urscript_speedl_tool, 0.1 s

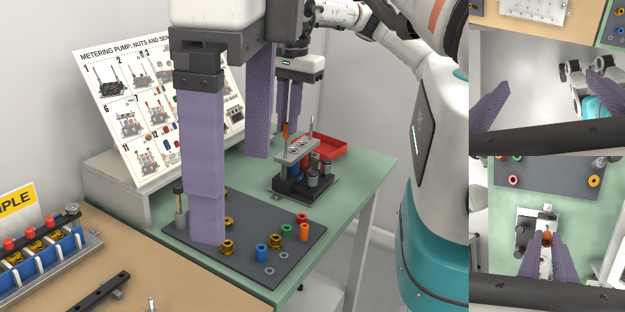R 120 372 840, 0 100 0, -80 0 60, 16. L 2 184 303, 0 100 0, 31 0 95, 128. Base. Camera 549, 0 47 88, 100 0 0

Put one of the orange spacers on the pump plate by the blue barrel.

speedl(in_tool([0.000, -0.001, 0.078, 0.00, 0.00, 0.00]), a=5) # right
rq_move(254) # right
speedl(in_tool([0.000, 0.000, 0.000, 0.00, 0.00, 0.00]), a=5) # left
rq_move(0) # left
set_base([0.000, 0.000, 0.00])
